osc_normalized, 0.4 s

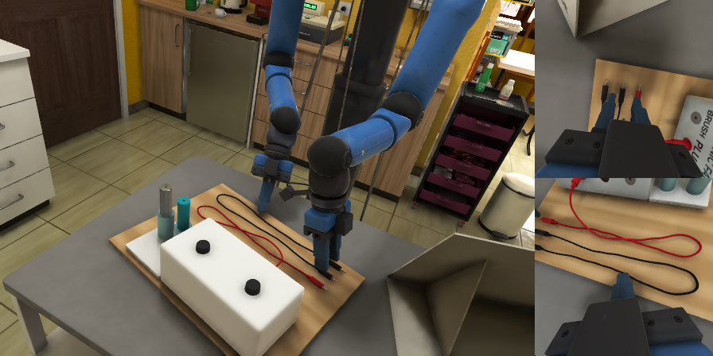R 457 -20 26, 61 18 -77, 28 -96 0, 0. L 553 183 57, 5 25 -97, 98 -20 0, 30. Base. Camera 1124 272 595, -76 -34 -55, -49 86 15

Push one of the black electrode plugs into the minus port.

[0.000, 0.000, 0.000, 0.000, 0.000, 0.000, 0.99, 0.006, -0.001, -0.008, 0.000, -0.001, 0.009, 0.36, 0.000, 0.000, 0.000]
